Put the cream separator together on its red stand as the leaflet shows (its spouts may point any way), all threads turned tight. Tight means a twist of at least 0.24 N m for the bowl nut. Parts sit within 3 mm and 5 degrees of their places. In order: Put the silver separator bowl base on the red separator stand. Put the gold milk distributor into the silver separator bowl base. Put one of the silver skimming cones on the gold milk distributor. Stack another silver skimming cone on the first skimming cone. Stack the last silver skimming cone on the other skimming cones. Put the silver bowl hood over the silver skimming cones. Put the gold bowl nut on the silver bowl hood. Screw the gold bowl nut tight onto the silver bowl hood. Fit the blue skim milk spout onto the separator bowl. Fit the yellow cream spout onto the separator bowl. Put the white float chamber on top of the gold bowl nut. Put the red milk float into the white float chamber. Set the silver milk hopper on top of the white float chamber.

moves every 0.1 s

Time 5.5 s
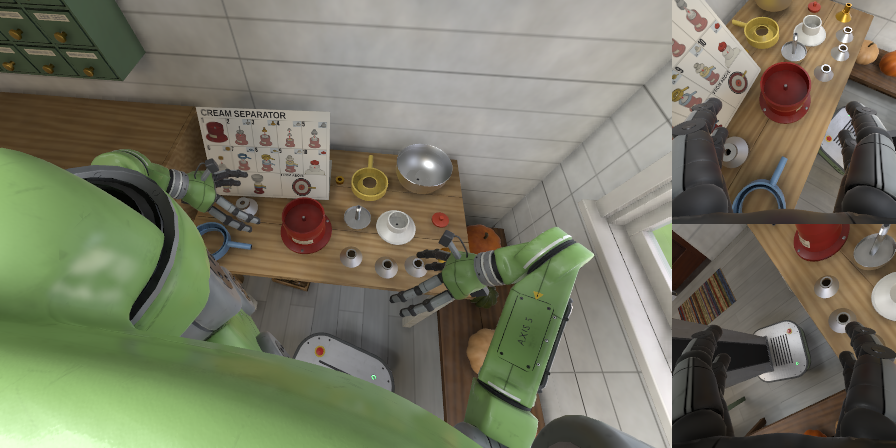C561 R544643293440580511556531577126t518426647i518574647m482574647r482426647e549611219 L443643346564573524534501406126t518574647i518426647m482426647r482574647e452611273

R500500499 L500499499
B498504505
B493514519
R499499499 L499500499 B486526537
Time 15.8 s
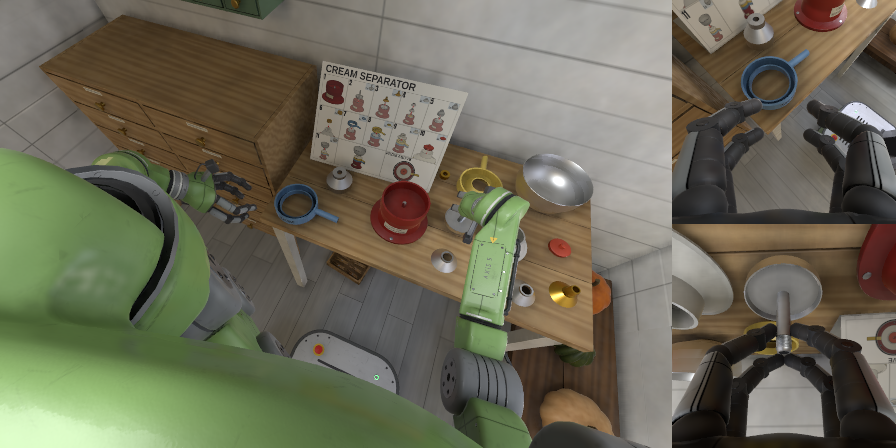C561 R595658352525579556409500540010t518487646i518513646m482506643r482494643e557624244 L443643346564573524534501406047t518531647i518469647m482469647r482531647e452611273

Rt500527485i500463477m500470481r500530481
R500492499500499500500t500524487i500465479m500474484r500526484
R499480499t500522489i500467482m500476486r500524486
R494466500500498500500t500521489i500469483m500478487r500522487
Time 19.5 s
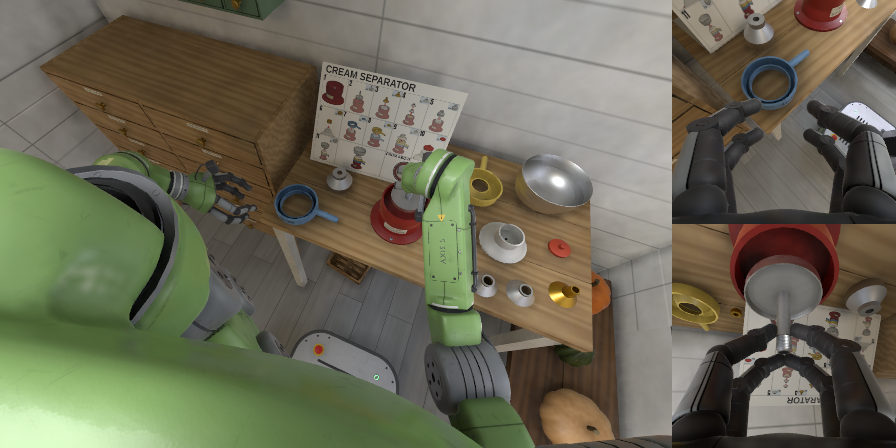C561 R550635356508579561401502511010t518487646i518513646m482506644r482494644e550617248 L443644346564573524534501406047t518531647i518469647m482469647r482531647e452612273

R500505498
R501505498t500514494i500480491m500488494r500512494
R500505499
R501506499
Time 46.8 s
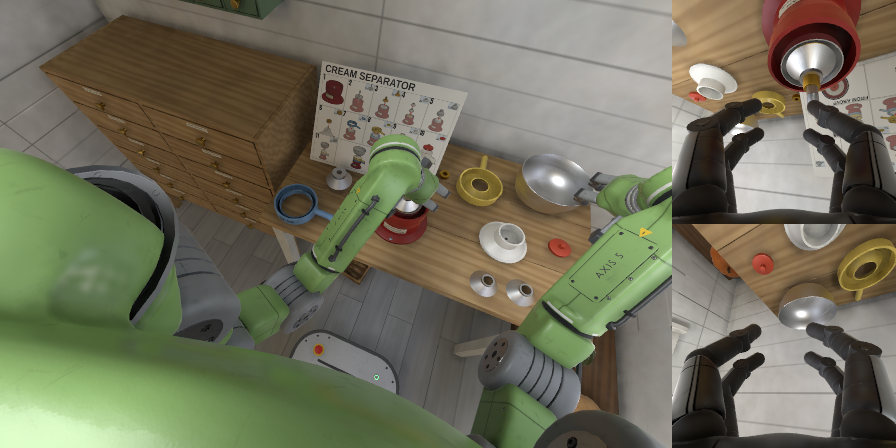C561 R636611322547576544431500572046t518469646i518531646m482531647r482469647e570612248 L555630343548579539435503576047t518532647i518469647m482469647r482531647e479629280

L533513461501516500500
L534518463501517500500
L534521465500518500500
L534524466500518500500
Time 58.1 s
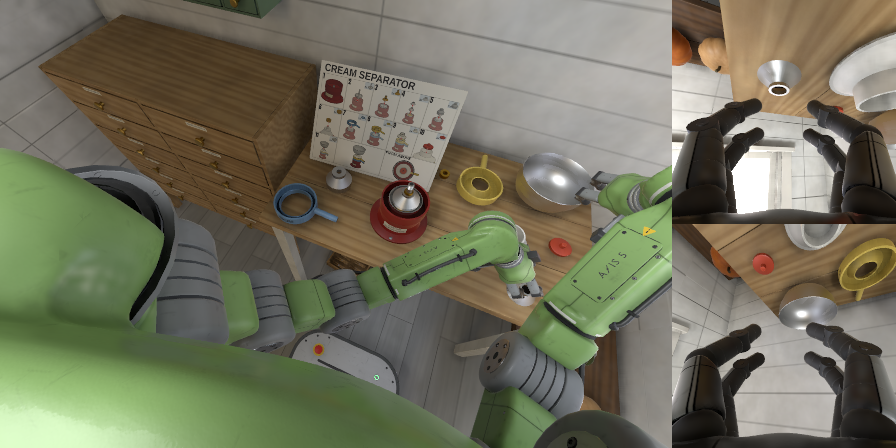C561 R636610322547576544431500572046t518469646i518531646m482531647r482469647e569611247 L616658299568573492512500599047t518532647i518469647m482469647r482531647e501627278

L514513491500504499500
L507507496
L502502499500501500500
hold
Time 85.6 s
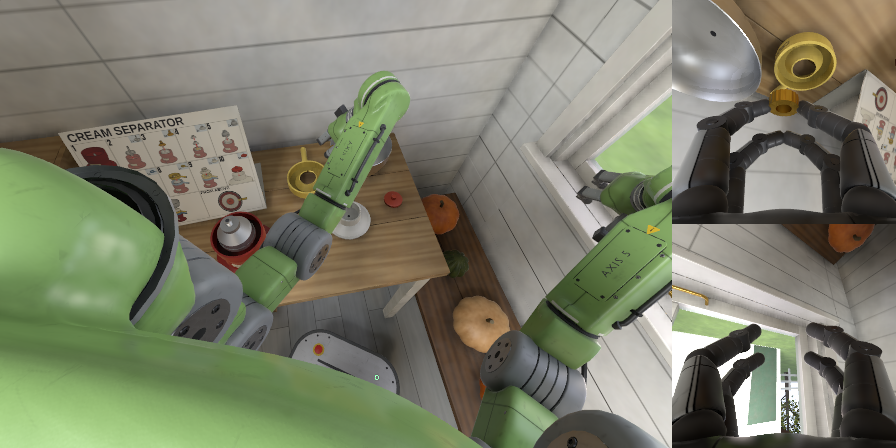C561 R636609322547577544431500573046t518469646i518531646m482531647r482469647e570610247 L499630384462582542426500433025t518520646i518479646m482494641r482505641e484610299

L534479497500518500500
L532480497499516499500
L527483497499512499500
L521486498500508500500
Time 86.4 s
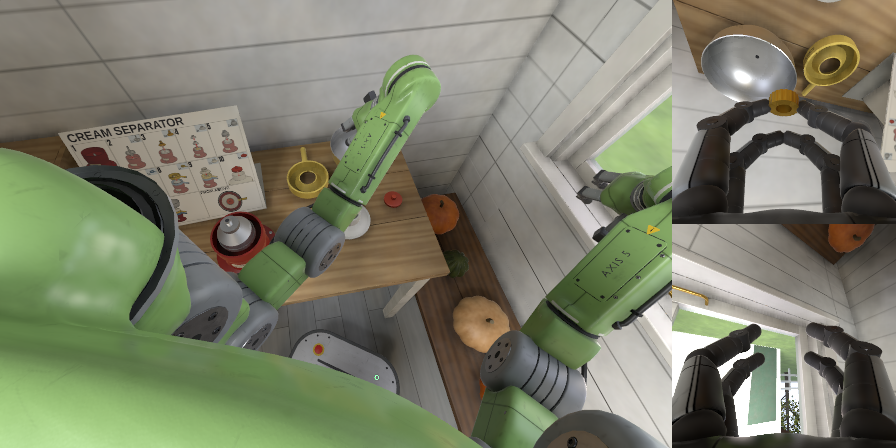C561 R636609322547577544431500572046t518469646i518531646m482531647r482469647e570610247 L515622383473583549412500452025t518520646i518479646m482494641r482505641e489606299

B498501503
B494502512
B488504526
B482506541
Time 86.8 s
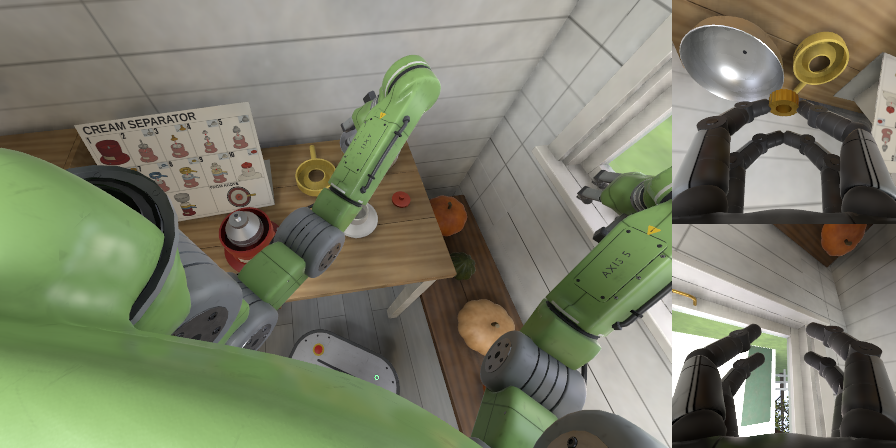C561 R636610322546577544431500572046t518469646i518531646m482531647r482469647e569610246 L514622382472583549412499452025t518520646i518479646m482494641r482505641e489606299

B476508553
B471509562
B468510570
B466511575
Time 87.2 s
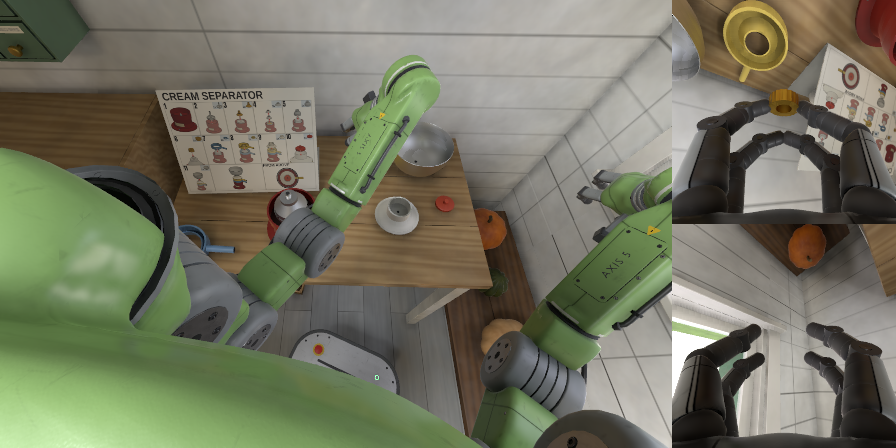C561 R636609322547577544431500572046t518469646i518531646m482531647r482469647e572610246 L514621383473583549412500452025t518520646i518479646m482494641r482505641e493606300

B465511578
Lt501482493i499527489m500509496r500491496 B465511577
Lt501489496i499517494m500500501r500500501 B466510574
Lt500492497i499513496m500496502r500504502 B469509568
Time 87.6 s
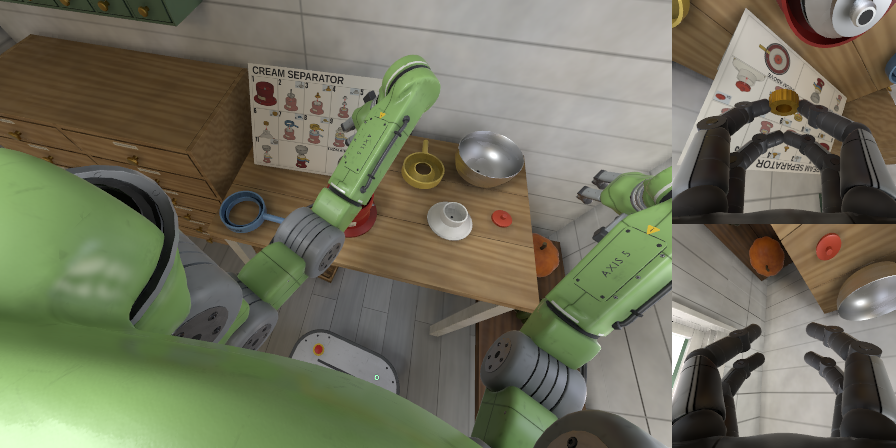C561 R636609322547577544431500573046t518469646i518531646m482531647r482469647e572610247 L515622383473583549412500452025t519520646i518479646m482494642r482506642e493606300

Li499513496 B473508559
R501500499 Lt500488496i499516495m500501499r500499499 B478507548
Lt500486495i499519493m500505497r500494497 B484506535
Lt500483494i499523491m500509496r500491496 B490504522
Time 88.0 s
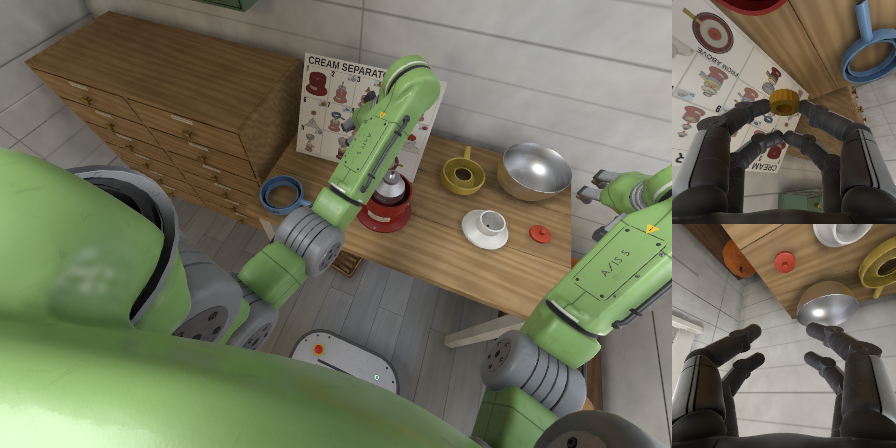C561 R637609322547576544431500573046t518469646i518531646m482531647r482469647e571610248 L515621383473583549412500452025t518521646i518479646m482493641r482506641e491606300

Lt500490497i499514496m500499501r500501501
Lt500491497i499513496m500497501r500503501
Li499513496
Li499513496
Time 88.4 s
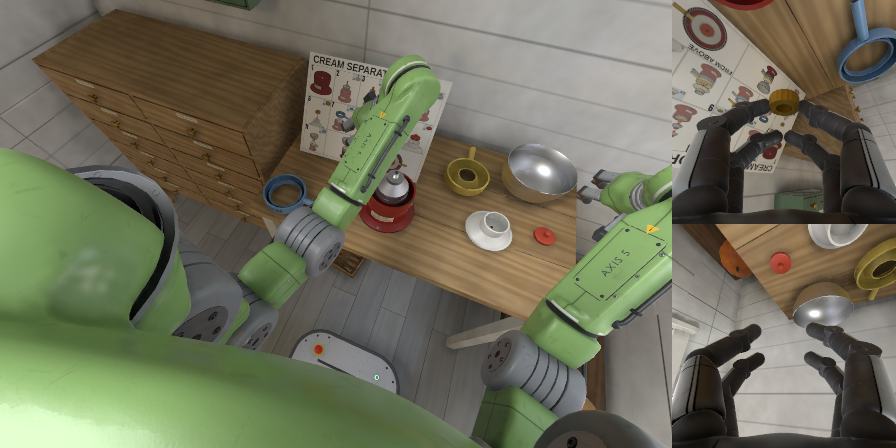C561 R636610322546577544431500572046t518469646i518531646m482531647r482469647e569610247 L514622383473583549412499452026t518521646i518479646m482491642r482509642e489606299

hold
hold
hold
hold
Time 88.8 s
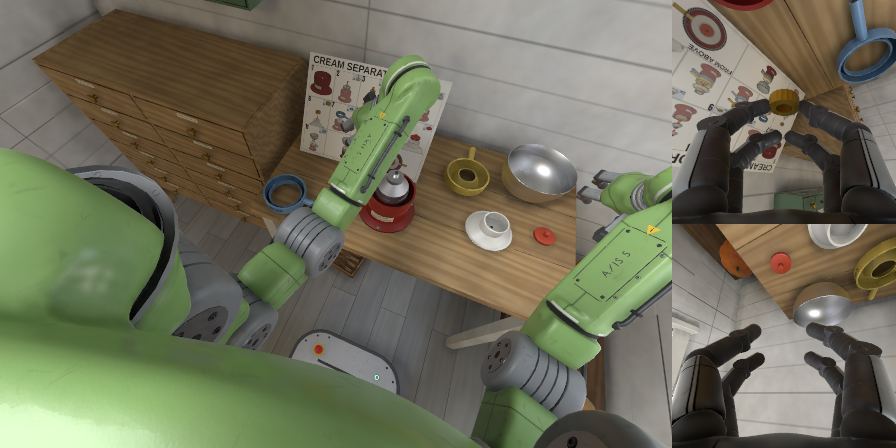C561 R636609322547577544431500572046t518469646i518531646m482531647r482469647e570610248 L515622383473583549412500452026t518521646i518479646m482491642r482509642e489606299

hold
L508500493500504500500
L517501486500508500500
L524501481500512500500
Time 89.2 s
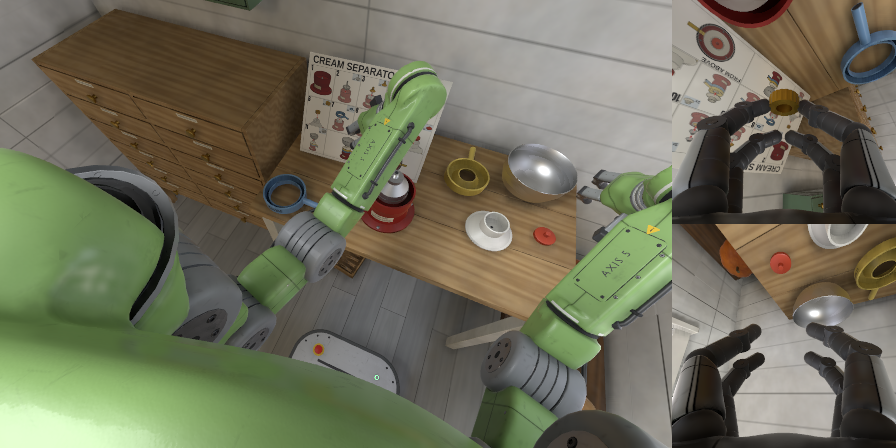C561 R636609322547577544431500572046t518469646i518531646m482531647r482469647e569610247 L519622379476583551409499459026t518521646i518479646m482491642r482509642e489607297

L526502480500515500500
L527503480500517499500t500488496i499517494m500504499r500497499
L527504480500517499500t500486494i499520492m500507497r500494497
L527505480500516500500t500484494i499523491m500509496r500491496
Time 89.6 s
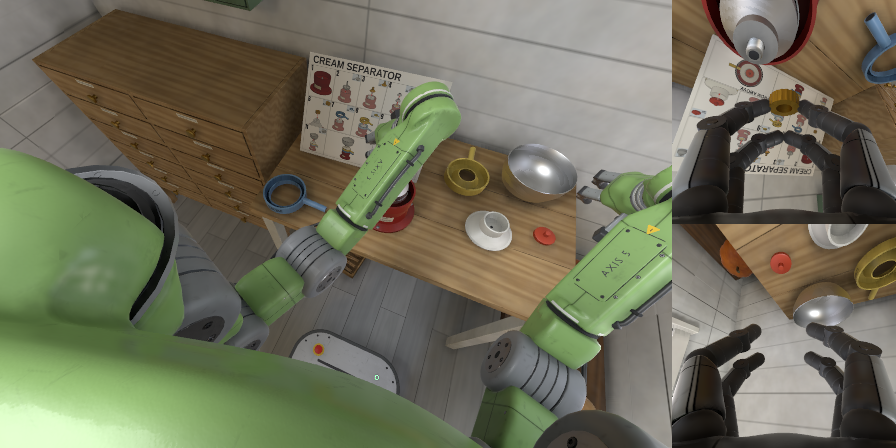C561 R636609322547577544431500572046t518469646i518531646m482531647r482469647e569610248 L531624372489583555402500481025t518520646i518479646m482494641r482507641e490610292

L525506481500515500500t500481492i499526489m500510495r500490495
L519508485500512500500t500480491i499529487m500512494r500488494
L514509489500508499500t500486495i499520493m500504499r500496499
L507506494t500491497i499513496m500496502r500504502
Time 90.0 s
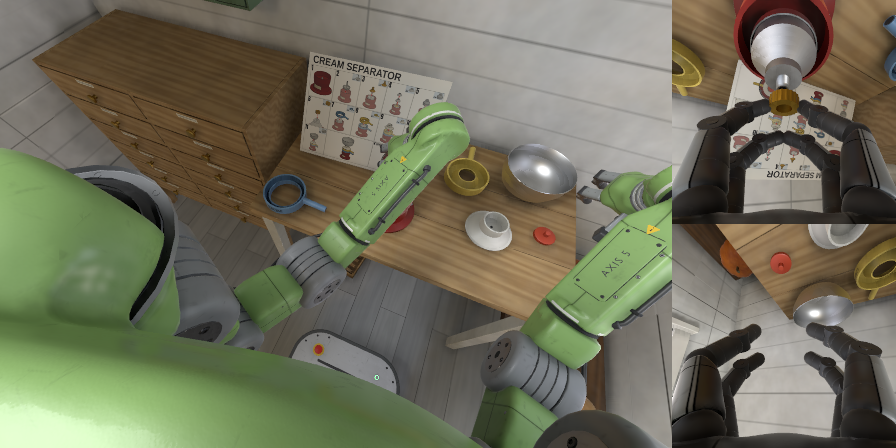C561 R636609322546577544431500572046t518469646i518531646m482531647r482469647e569610248 L540627366498583556400500496025t518520646i518479646m482494641r482506641e489613288

Li499513496
L499500499500501500500i499513496
Li499513496m500499500r500501500
hold
hold
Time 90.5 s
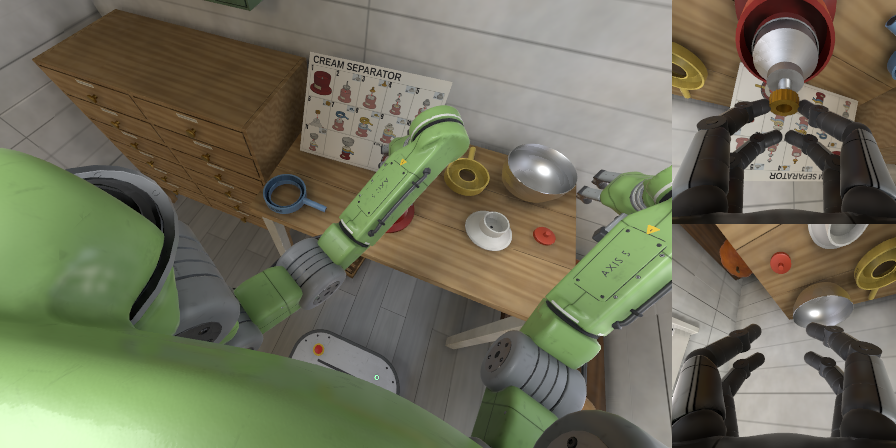C561 R636609322547577544431500572046t518469646i518531646m482531647r482469647e570610248 L540628366498583556400500497026t518521646i518479646m482491642r482509642e489613287

L498503500499500499500
L498508500498500498500
L498510499
L498509499
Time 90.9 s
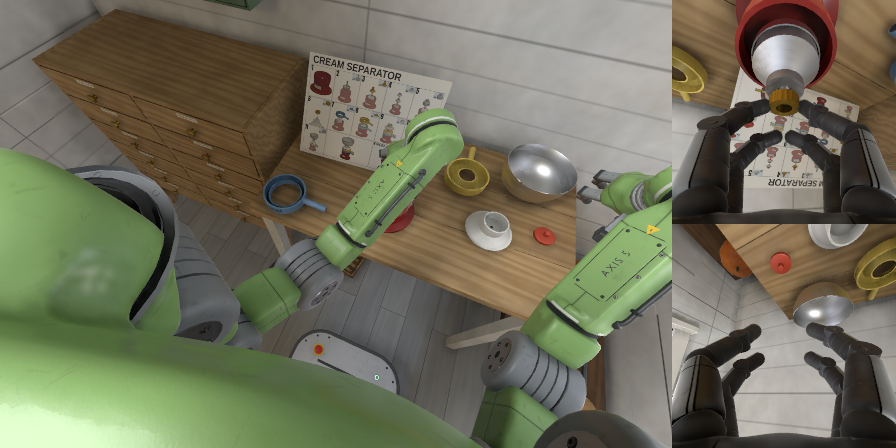C561 R636609322546577544431500572046t518469646i518531646m482531647r482469647e570610247 L540631366500584555400501497026t518521646i518479646m482491642r482509642e488614287

L499505499
hold
hold
L499500499500504500500
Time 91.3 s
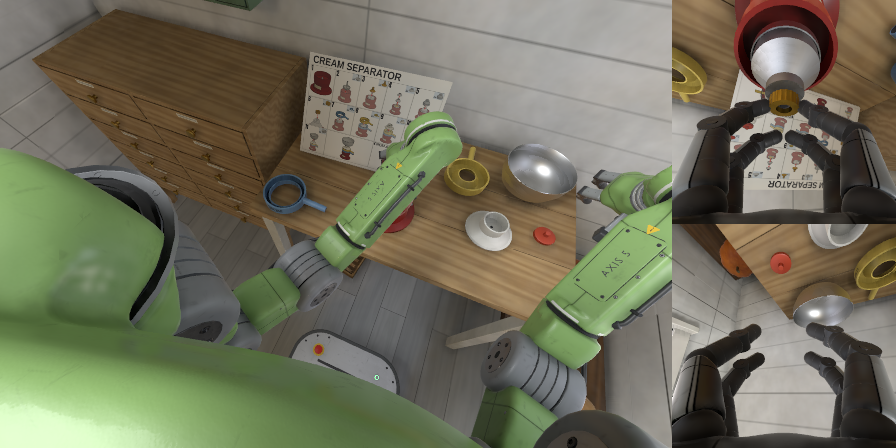C561 R636609322547577544431500572046t518469646i518531646m482531647r482469647e570610248 L540632366500584555400501498026t518521646i518479646m482491642r482509642e488615287

L499500499500509500500t500488496i499517494m500503499r500497499
L499500499500514500500t500486495i499520492m500506497r500494497
L500500500500517500500t500484494i499523491m500509496r500491496
L500500499500518500500t500482493i499526489m500510495r500490495
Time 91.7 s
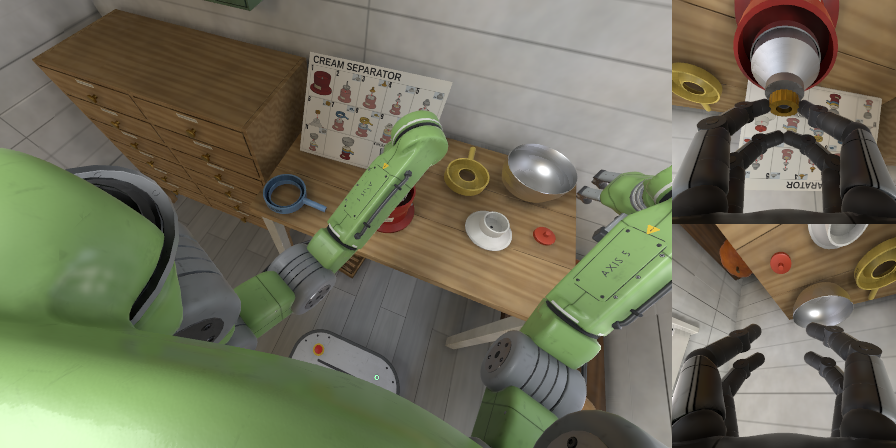C561 R636609322546577544431500572046t518469646i518531646m482531647r482469647e570610248 L540632366511584554402501518025t518520646i518479646m482494641r482506641e485617286

L500500499500518499500t500480491i499529487m500512494r500488494
L500500499500518499500t500479491i499531486m500513493r500487493
L500500499500517500500i499530486
L500500499500515500500i499530486
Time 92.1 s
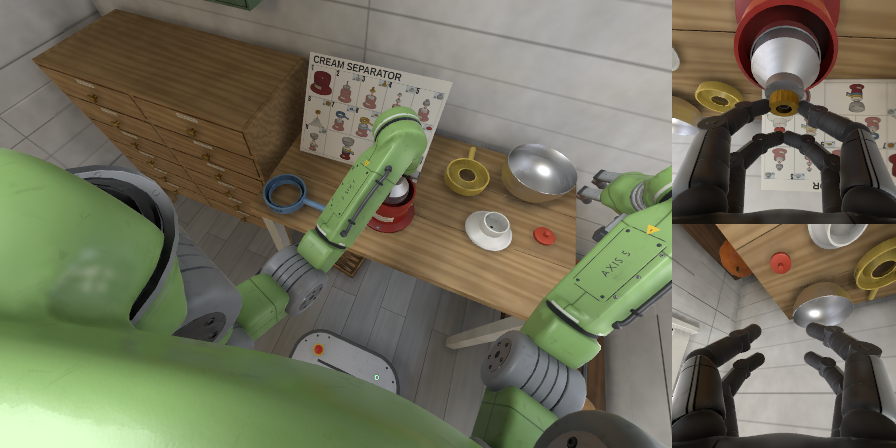C561 R636609322546577544431500572046t518469646i518531646m482531647r482469647e570610248 L541632366524584549409501542025t518520646i518479646m482495641r482506641e481618286

L500500499500512500500t501482492i499527488m500509495r500491495
L499500499500507500500t501485494i499523491m500505498r500495498
L499500499t501483493i499526489m500508496r500492496
R499499499 Lt500480492i499529487m500511494r500489494
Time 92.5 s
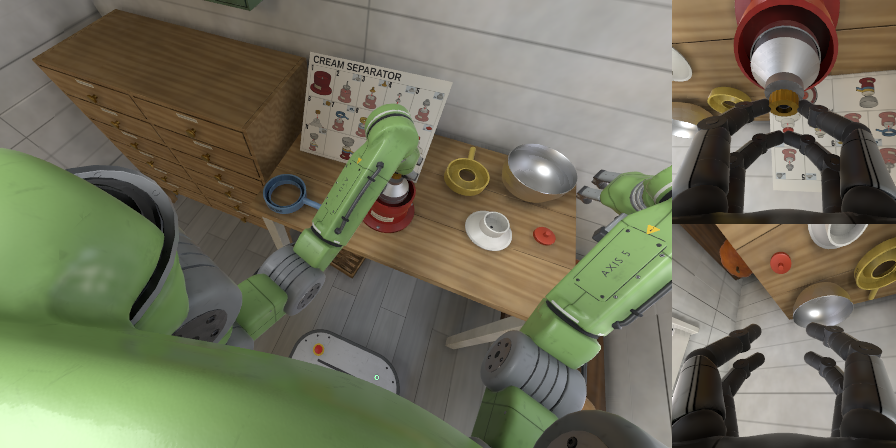C561 R636609322547577544431500572046t518469646i518531646m482531647r482469647e570610248 L541632366528584547413501550025t519520646i518479646m482494641r482506641e480619286

Lt500479491i499531486m500513493r500487493
R497499500499499499500t500502500i500498500m500498500r500502500 Lt500484494i499524490m500510495r500490495
R489501504496494497500t500504500i500494499m500494499r500506499 Lt500495499i500508498m500503499r500497499
R480503509491487495500t500501500i500498500m500498500r500502500 Lt500501500i500499500m500499500r500501500
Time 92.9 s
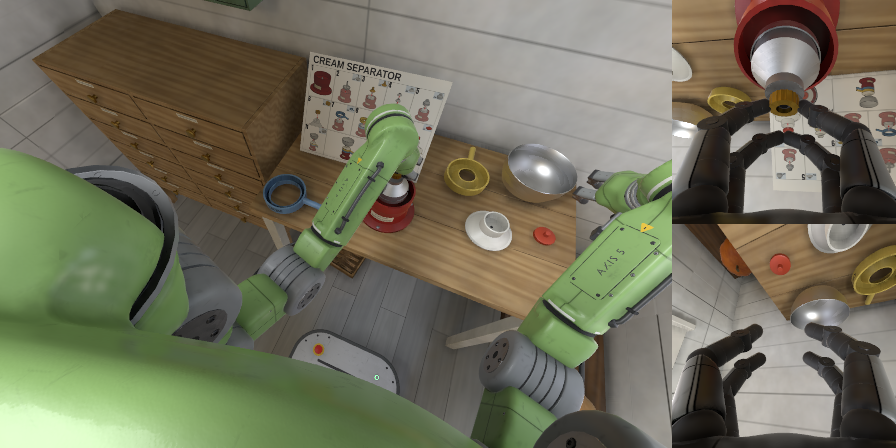C561 R633610323546577544427504568041t518471646i518528646m482528646r482472646e569610248 L541632366528584547413501550026t518521646i518479646m482494641r482506641e480619286

R472504515487481493500t500505500i500493499m500493499r500507499 Lt500501500i500499500m500498500r500502500
R469504520484476491500t500499500i500501500m500501500r500499500 Lt500502500i500498500m500498500r500502500
R469505522482472491500 Lt500502500i500498500m500498500r500502500
R471504523482470490500i500503501 Lt500506500i500495500m500492502r500508502
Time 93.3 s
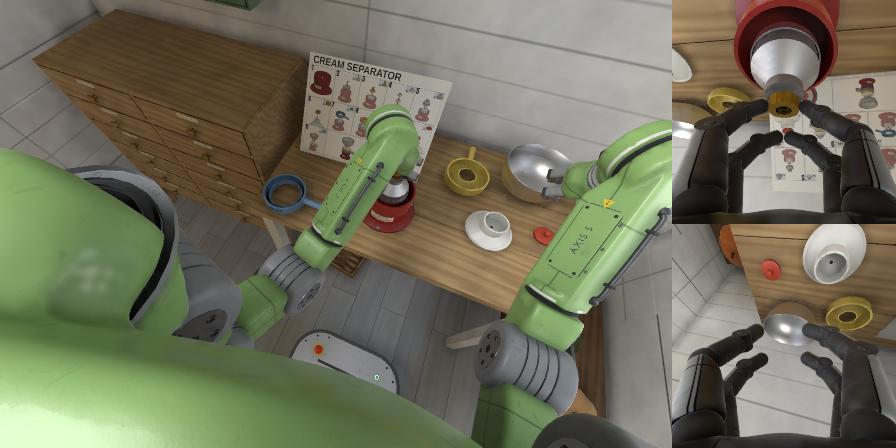C561 R621612332541582540410527535040t518471646i518528646m482527646r482472646e566607251 L541632365528584547413501550031t518523646i518476646m482492641r482509641e480619286

R473504522482470491500e497490517 Lt500507500i500493500m500484504r500516504
R475503522482470491500 Lt500504500i500495500m500483504r500517504
R476503521483469491500 Li500498500m500487503r500513503
R477503521484468492500 L499498500m500492502r500508502
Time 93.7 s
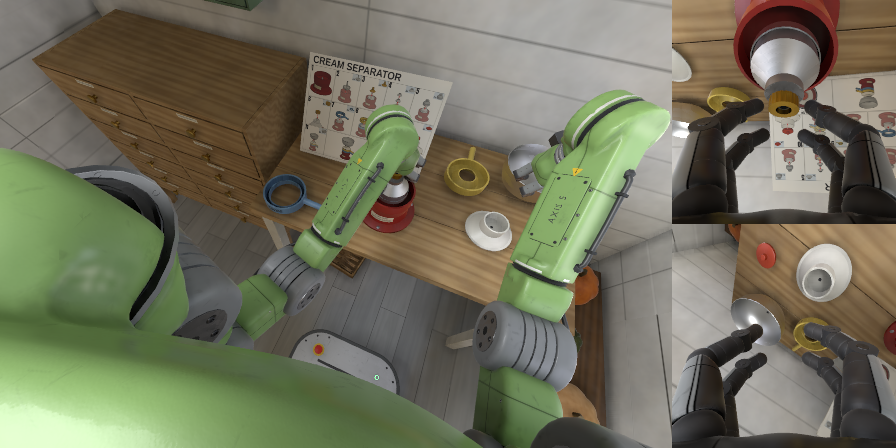C561 R611614341535587535411542485042t518471646i518529647m482528646r482472646e565602257 L541632365528584547413501550042t518529646i518471646m482475645r482525645e480619286

R477504520485468492500 L499488499
R478503519485468493500e498491519 L499479499m500497501
R478503518485467493500e498490518 L495478501e505495508
R478503518486467493500e499494510 L489484504501498500500t500501500r500501500e501497506
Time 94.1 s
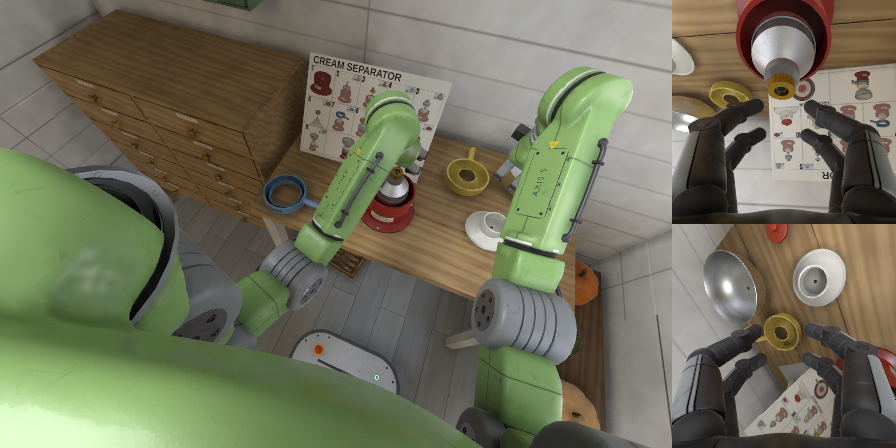C561 R602616349529591530434542437042t518471646i518529647m482528646r482472646e564597265 L540625366528583547413501550042t518528646i518471646m482472647r482528646e481617288

R477504517487467494500e498497508 L478490508501496500500e495499503
R477503516487467495500 L466493512501494500500
R476503515487466495500 L456495515502491499500
R476503515488466495500 L450498518503489499500
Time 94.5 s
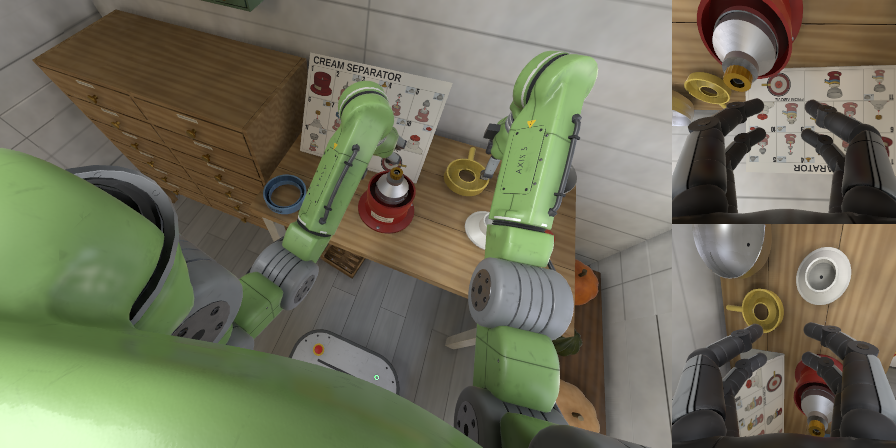C561 R592619356523594525475530408042t518471646i518529647m482528646r482472646e562592271 L525623372524582552408501540042t518529646i518471646m482471647r482529646e477617288

R476504513488465496500 L447499519503487500500
R475503512489465496500 L447499519503486500500
R475503511490465497500 L448500519503486500500
R473504509490465497500 L448500520503486500500
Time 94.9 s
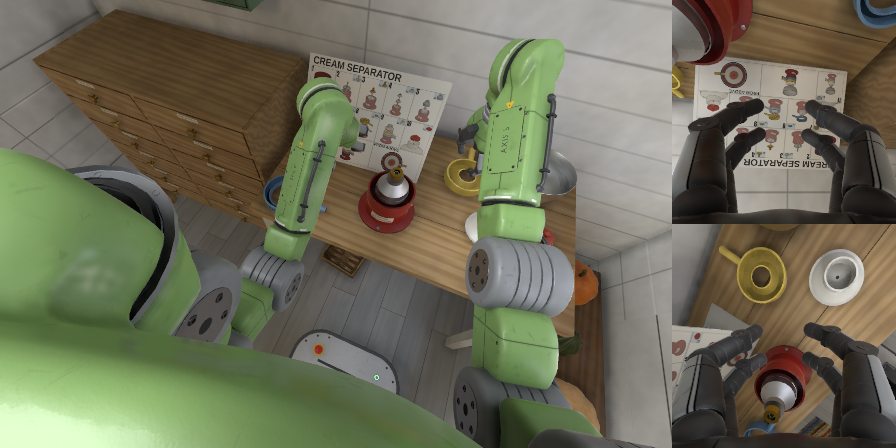C561 R582621361516597519526514404042t518471646i518529647m482528646r482472646e560586277 L503623380514580559402501522042t518529646i518471646m482471647r482529646e471619287

R473505507490465498500 L447501520503486500500
R472505505491465499500e493493511 L448501519503487500500
R471504504492465499500e492499511 L452501517503489501500e495503504
R469505501492465500500e491499510 L457501515503491501500e492503505
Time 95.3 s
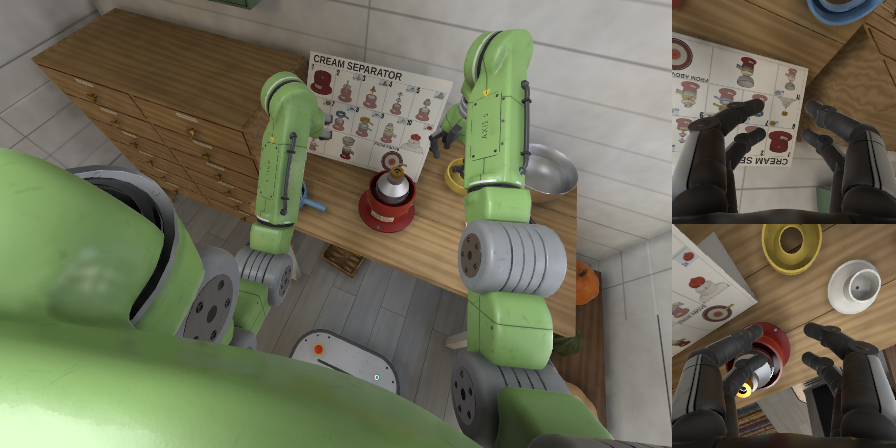C561 R569622364511599512570501428042t518471646i518529647m482528646r482472646e557582281 L482623389503578563400500505042t518529646i518471646m482471647r482529646e467620288

R469504499493464500500e490499508 L466500512502493500500e493503506
R468505497493464501500e490498506 L476501508501496500500
R466506494493464502500e489500505 L488499504e498499503
R466505492494465502500e489501504 L496499500e500500501
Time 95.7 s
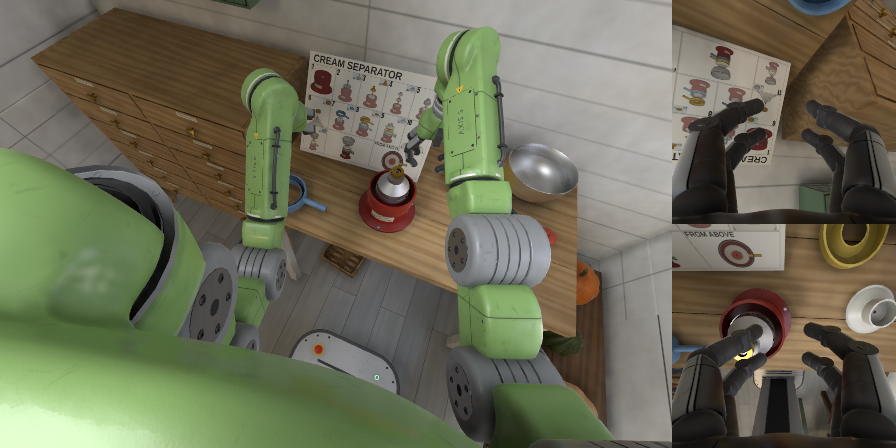C561 R555624362505600506596497473042t518471646i518529647m482528646r482472646e552581284 L473623392501577564400501500042t518529646i518471646m482471647r482529646e464620290

R467507490495468502500e489501500
R468507489495471502500e489503501 Le500498500
R474507490496476502500e491503500
R480508492497483502500e494504500
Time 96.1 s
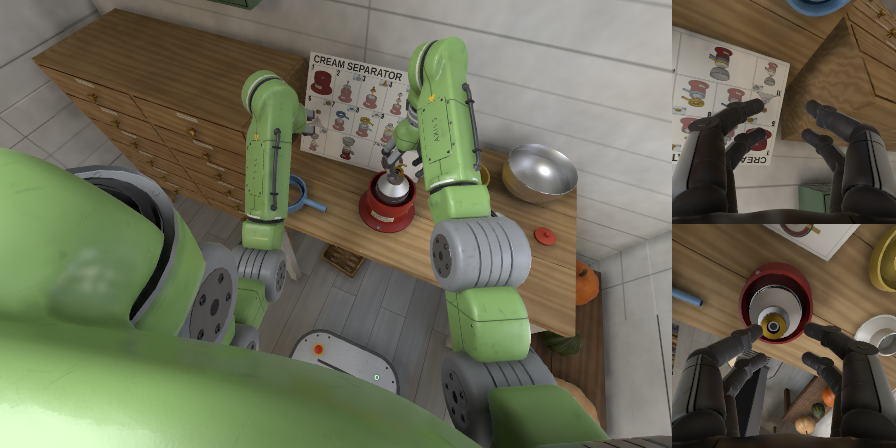C561 R543628359501600501599499511042t518471646i518529647m482528646r482472646e547583283 L473624392500577564400500500042t518529646i518471646m482471647r482529646e464620290

R489504495499491502500
hold
hold
hold
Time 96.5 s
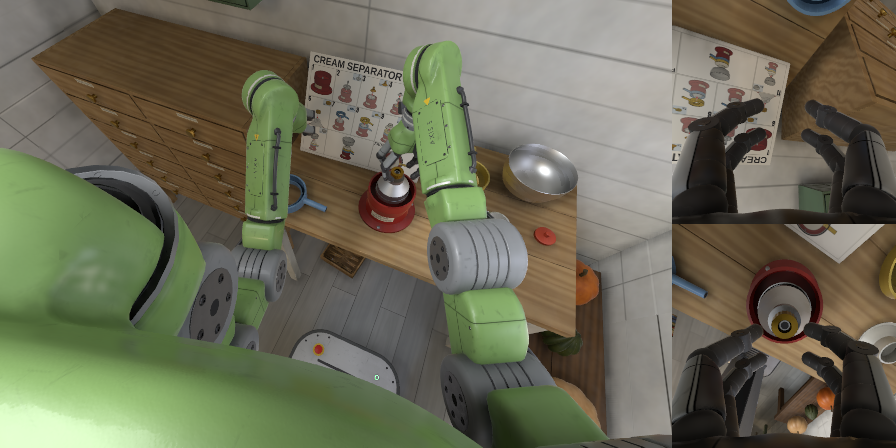C561 R541629358500600500599500516042t518471646i518529647m482528646r482472646e546583283 L473624392500577564400500500042t518529646i518471646m482471647r482529646e464620289

hold
hold
L501499498
R502499498
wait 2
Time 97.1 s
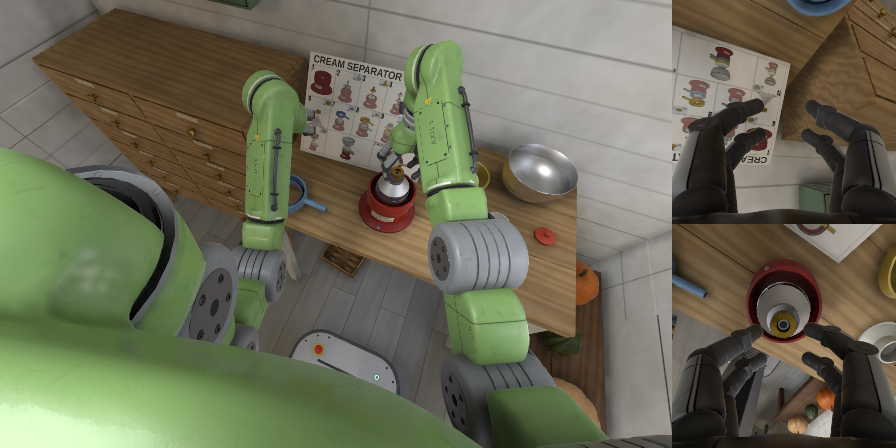C561 R541629358500600500599500516042t518471646i518529647m482528646r482472646e547583283 L473624392500577564400500500042t518529646i518471646m482471647r482529646e464620289

hold
R501505498t500502501i500498500m500499501r500501501 L501499499
R501510498t500504499i500493498m500495499r500505499
R501512498t500501500i500499500m500499500r500501500
R501510499500499500500t500501500
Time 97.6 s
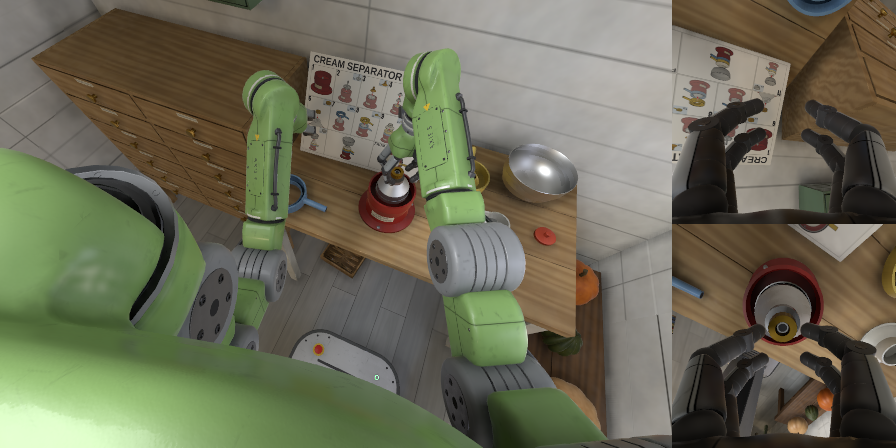C561 R542632358500600500599500516035t518473646i518525646m482526646r482474646e547585282 L473624392500577564400500500042t518529646i518471646m482471647r482529646e464620289

hold
hold
R500499498
hold
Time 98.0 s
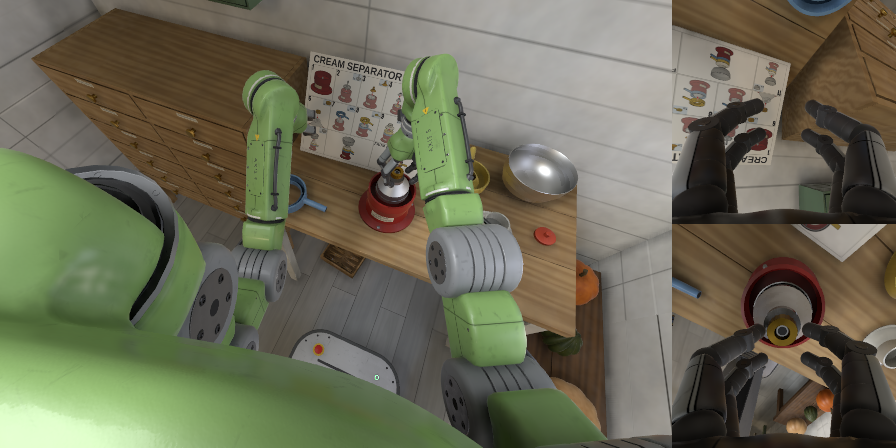C561 R542634358500600500599500517038t518473647i518527647m482527646r482473646e547586282 L473624392500577564400500500042t518529646i518471646m482471647r482529646e464620289

Rt500503500i500497500m500498501r500502501
Rt500505500i500495500m500493501r500508501
Rt500505500i500495500m500491500r500510500
Rt500505500i500495500m500494500r500506500
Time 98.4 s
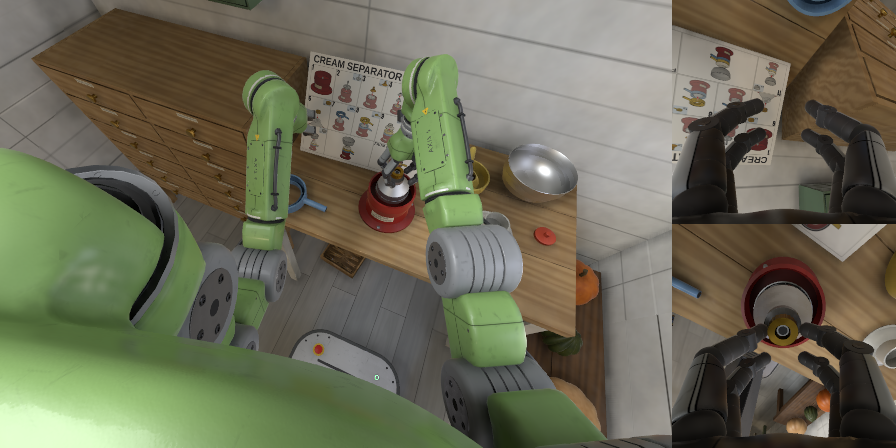C561 R542634358500600500599500517031t518477647i518524647m482522647r482478647e547586282 L473624392500577564400500500042t518529646i518471646m482471647r482529646e464620289

Rt500501500i500495500m500495500r500504500
Rt500501500i500499500m500499500r500501500
Rt500510496i500487495m500487495r500513495
Rt500519493i500476490m500476489r500524489
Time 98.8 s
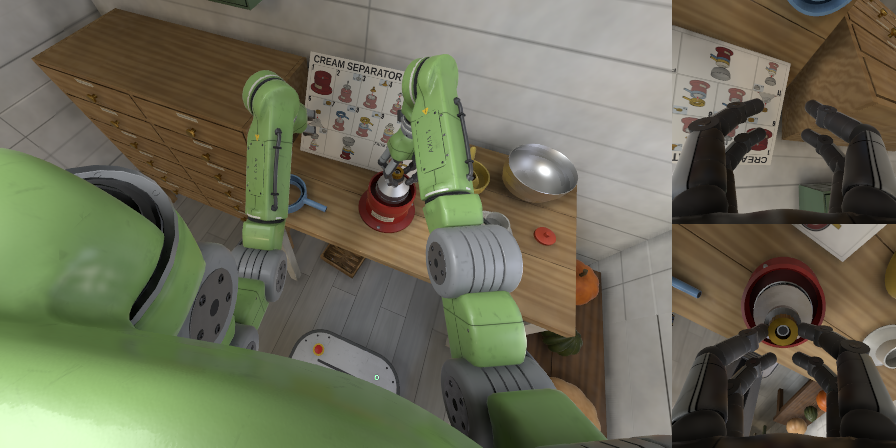C561 R542634358500600500599500517026t518478647i518521646m482514645r482487645e547586282 L473624392500577564400500500042t518529646i518471646m482471647r482529646e464620289

R500500499500503500500t500524489i500468484m500470484r500530484
R498499499500516500500t500523490m500479489r500521489
R496499499500532500500i500469486m500483491r500517491
R494499500501547500500t500521491i500471487m500485492r500516492
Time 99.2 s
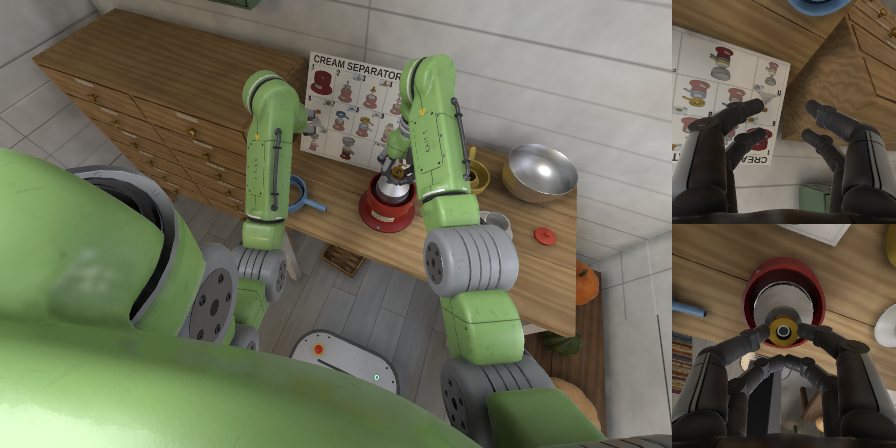C561 R540634358500600499599500486024t518480646i518520646m482505641r482495641e546587283 L473624392500577564400500500042t518529646i518471646m482471647r482529646e464620289

R493499501501556500500t500521492i500472488m500485493r500515493
R492499502500560500500t500520492i500473488m500486493r500514493
R493499504500561500500t500519493i500473489m500487494
R495499506500562500500t500518493i500475490m500488494r500512494
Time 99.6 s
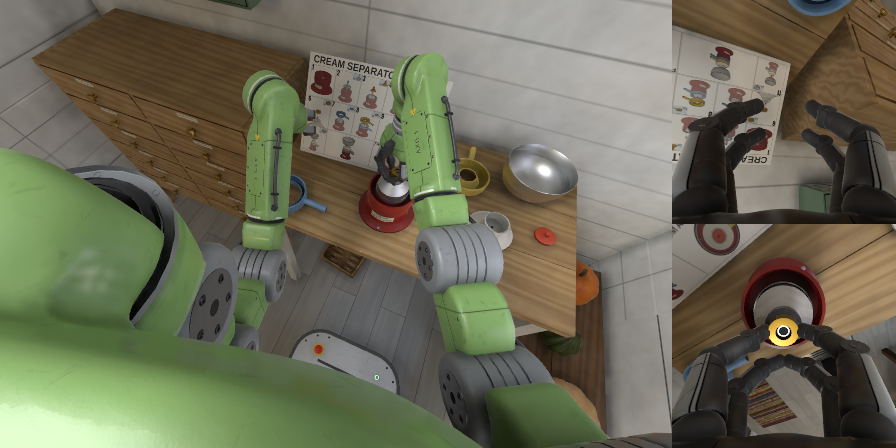C561 R537634360500600500554500416024t518480646i518520646m482506642r482495642e545592285 L473624392500577564400500500042t518529646i518471646m482471647r482529646e464620289

R497499506500561500500t500517494i500476491m500489495r500511495
R499499507500561500500i500477491m500490495r500510495e499502509
R501499507501562500500t501516494i500478492m500491496r500509496
R503499507501561500500t501515494i500480492m500492496r500508496
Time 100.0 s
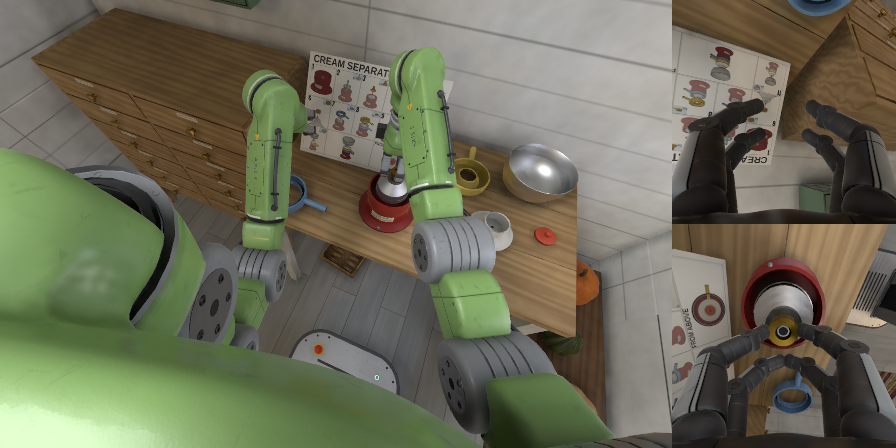C561 R537634364500600500469500405025t518479646i518520646m482506642r482495642e544593289 L473623392500577564400500500042t518529646i518471646m482471647r482529646e464620289

R505499506500561500500t501514495i500481493m500493497r500507497e502500508
R507499505500561500500i500482493m500494497r500506497e502496505 Le501503503
R508499504500561500500i500482494m500495498r500506498
R509499502500561500500t500513496r500505498
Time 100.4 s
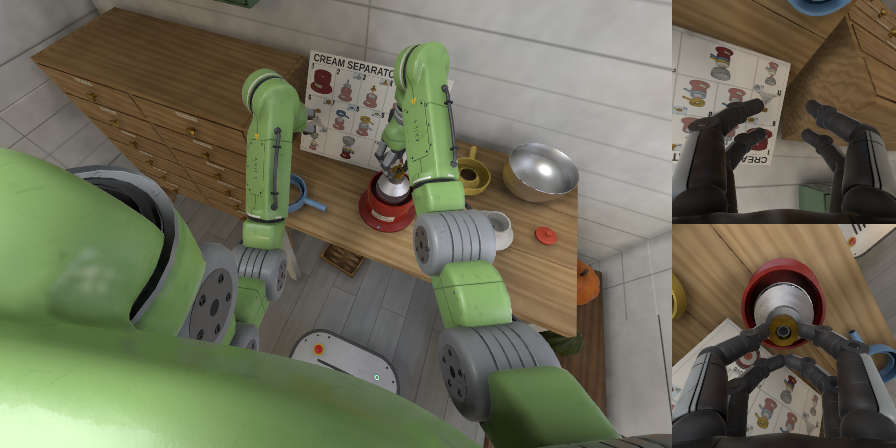C561 R539633366500600500407500464025t519479646i518520646m482506643r482494643e545593292 L473623392500577564400500500042t518529646i518471646m482471647r482529646e464620290

R509499500500562500500i500483494e504503503
R510500498501562500500e504501499
R510500496500561500500t500511496i500484494m500497498r500504498e505500498
R509500494500561500500i500486495m500498499r500502499e504502499
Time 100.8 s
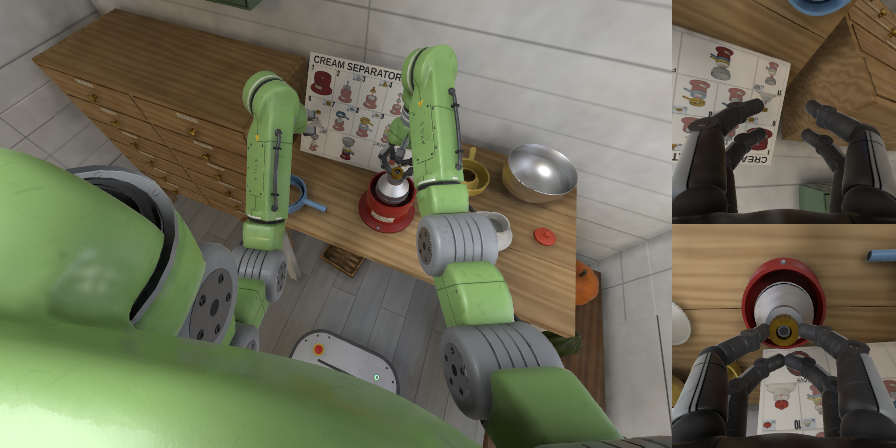C561 R543634366500600500413500549025t518480647i518521646m482507643r482494643e547595292 L473624392500577564400500500042t518529646i518471646m482471647r482529646e464620290

R507499493500561500500t500509497i500487496m500499500r500501500e504500496 Le500501501
R506499491500561500500m500499500e503499493 Le500502502
R505500490500561500500
R503500490500562500500
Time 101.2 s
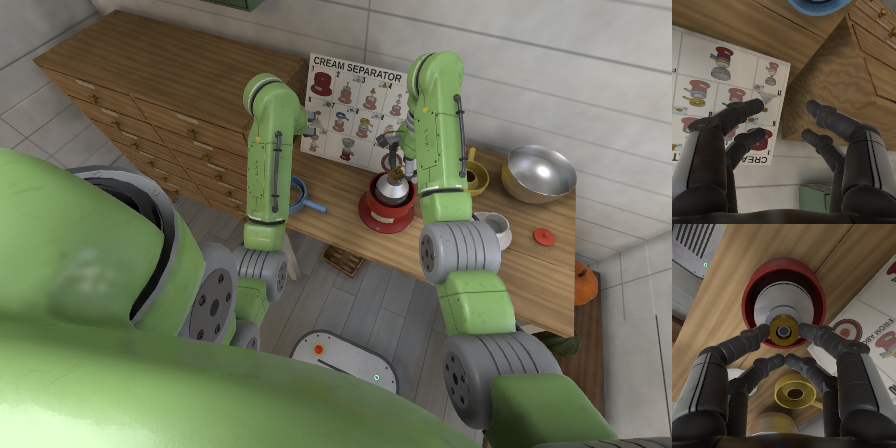C561 R545635363500600500483500599025t518480647i518521647m482507643r482494643e548597290 L473625392500577564400500500042t518529646i518471646m482471647r482529646e464622290

R501499489500561500500
R499500489500561500500t500508497i500488496m500499499r500500499
R497500491500557500500
R498499494500537500500i500489497m500501500
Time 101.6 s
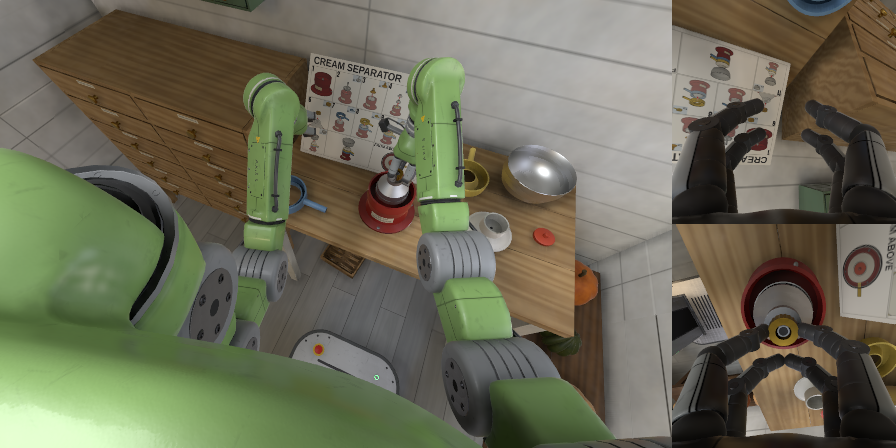C561 R544635360500600500561500579026t518479647i518521646m482507643r482493643e548601288 L473625392500577564400500500042t518529646i518471646m482471647r482529646e464622290

Rt500510497i500486496m500498499r500503499
R501499498500502500500t500514495i500481493m500493497r500508497
Rt500515494i500479492m500491496r500509496
Rt500515495i500480493
Rt500511497i500485495m500495498r500505498
Rt500504499i500495499m500498499r500502499
Rt500499500i500501500m500501500r500499500
Rt500499500i500501500m500502500r500499500
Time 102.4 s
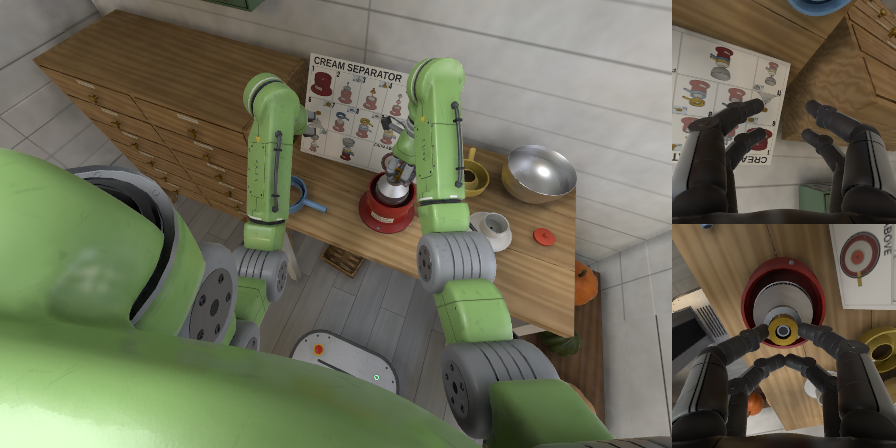C561 R544635360500600500565500576028t518478647i518522647m482508643r482494643e548601287 L473625392500577564400500500042t518529646i518471646m482471647r482529646e464622290

Rt500498500i500502500m500502500r500498500
Rt500498500i500502500m500503500r500497500
Rt500495499i500506499m500508501r500491501
Rt500494500i500506500m500514503r500484503
Rt500496500i500503500m500514503r500484503
